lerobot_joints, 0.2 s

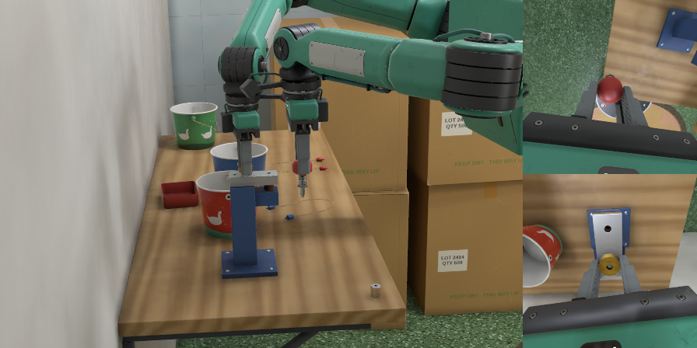R joints 108 22 -118 92 -73 69 65, 619 -87 222, 1 0 -100, 5 100 0, 28. L joints 99 37 -93 105 -83 90 -123, 562 143 292, -1 0 -100, -18 -98 0, 34. Torso joints 691. Base. Camera 942 1497 734, -21 -93 -31, -97 23 -3
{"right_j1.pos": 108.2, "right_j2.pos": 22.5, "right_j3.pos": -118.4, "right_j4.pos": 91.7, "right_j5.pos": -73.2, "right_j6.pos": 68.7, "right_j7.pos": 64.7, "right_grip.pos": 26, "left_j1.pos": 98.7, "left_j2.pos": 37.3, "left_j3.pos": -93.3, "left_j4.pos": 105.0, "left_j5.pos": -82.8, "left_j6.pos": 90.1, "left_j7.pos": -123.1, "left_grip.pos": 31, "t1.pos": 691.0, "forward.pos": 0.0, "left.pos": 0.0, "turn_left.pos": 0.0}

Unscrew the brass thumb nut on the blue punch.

{"right_j1.pos": 107.0, "right_j2.pos": 23.3, "right_j3.pos": -116.5, "right_j4.pos": 91.9, "right_j5.pos": -74.7, "right_j6.pos": 70.6, "right_j7.pos": 36.7, "right_grip.pos": 0, "left_j1.pos": 98.7, "left_j2.pos": 37.2, "left_j3.pos": -93.3, "left_j4.pos": 105.1, "left_j5.pos": -82.7, "left_j6.pos": 90.1, "left_j7.pos": -123.0, "left_grip.pos": 22, "t1.pos": 690.7, "forward.pos": 0.0, "left.pos": -0.2, "turn_left.pos": 0.0}
